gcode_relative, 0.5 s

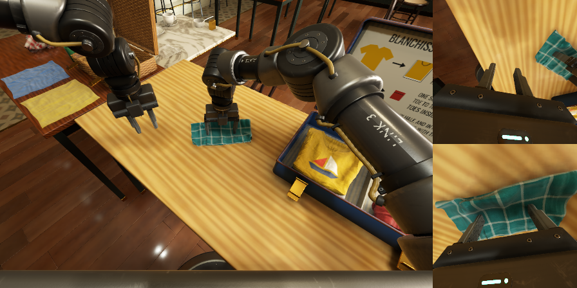R 613 -18 14, 0 0 -100, 6 -100 0, 94. L 507 209 153, 0 -5 -100, 36 -93 5, 40. Base. Head 0 52. Camera 125 0 556, 61 0 -79, 0 -100 0

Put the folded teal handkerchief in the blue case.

T1 G91 G1 X-0.8 Y0.2 Z-4.0 A0.0 B0.2 C0.0 S90.1
